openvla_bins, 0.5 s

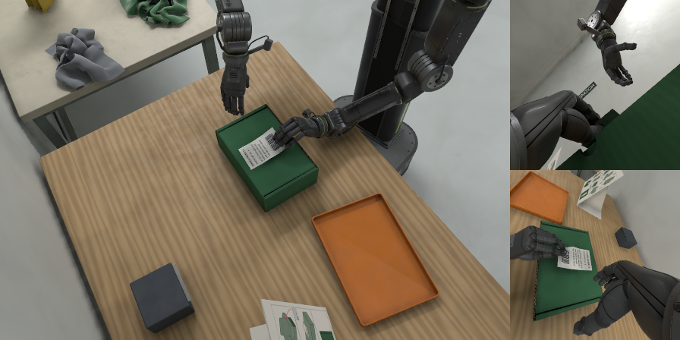R -31 -194 1160, 13 31 94, -21 94 -28, 70, tips 12 -2 105, 18 80 106, 3 81 105, -10 81 102, -23 81 90. L 61 -85 1177, -82 57 -3, 24 38 89, 0, tips 13 -35 104, 18 -44 105, 4 -45 106, -10 -40 101, -23 -40 92. Base. Camera 1872, -6 -49 -87

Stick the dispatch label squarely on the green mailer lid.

145 191 120 128 128 128 222 128 128 128 128 128 128 128 128 128 128 128 128 128 128 128 131 124 130 127 124 120 0 128 128 128 128 128 128 128 128 128 128 128 128 128 128 128 128 128 128
